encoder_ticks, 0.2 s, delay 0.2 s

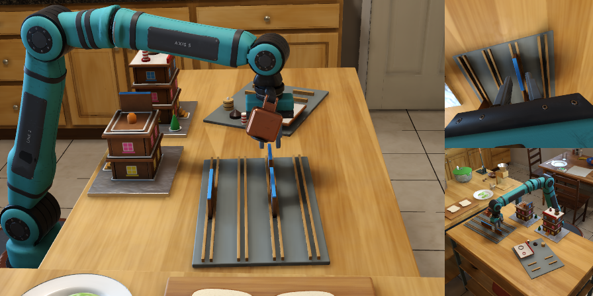R joints -3 13 85 0 82 76, 793 35 948, 0 0 -100, 96 29 0, 29. Base. Camera 1120 -1228 1597, -30 84 -45, 95 31 -5
2016,2199,3013,2047,2979,2915,29,0,0,2048

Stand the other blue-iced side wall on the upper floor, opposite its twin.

2017,2203,3049,2047,2940,2915,29,0,0,2048
